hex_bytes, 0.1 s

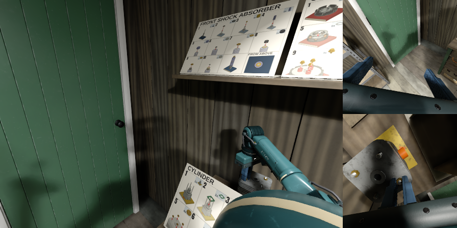R 329 463 564, 0 100 0, -91 0 -42, 12. L -468 195 -46, -20 53 83, 91 41 -5, 110. Base. Head -50 17. Camera 694, 0 29 96, 100 0 0

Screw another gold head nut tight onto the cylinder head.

8008008007FE7FF7F6CCB800800800800800800000800800800800800
